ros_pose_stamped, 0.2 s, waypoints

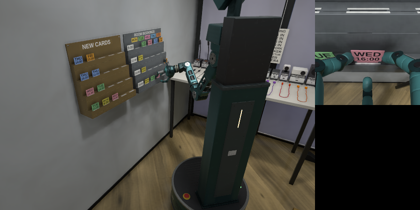R 593 237 848, 57 59 -57, 42 -81 -41, 54, tips 0 -36 152, 32 18 152, -28 16 152. Base. Camera -864 528 1367, 87 -16 -46, -19 -98 -1
pose: {position: {x: 0.5934, y: 0.2366, z: 0.8478}, orientation: {x: -0.878, y: -0.122, z: -0.364, w: 0.285}}
gripper: {position: 0.0535}
thumb: {thumb_x: 0.0000, thumb_y: -0.0360, thumb_z: 0.1523}
index: {index_x: 0.0320, index_y: 0.0185, index_z: 0.1523}
middle: {middle_x: -0.0279, middle_y: 0.0161, middle_z: 0.1517}
base: {forward: 0.0000, left: 0.0000, turn_left: 0.000}

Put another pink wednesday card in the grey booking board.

pose: {position: {x: 0.5943, y: 0.2377, z: 0.8431}, orientation: {x: -0.879, y: -0.116, z: -0.366, w: 0.282}}
gripper: {position: 0.0393}
thumb: {thumb_x: 0.0000, thumb_y: -0.0342, thumb_z: 0.1520}
index: {index_x: 0.0285, index_y: 0.0168, index_z: 0.1514}
middle: {middle_x: -0.0281, middle_y: 0.0163, middle_z: 0.1517}
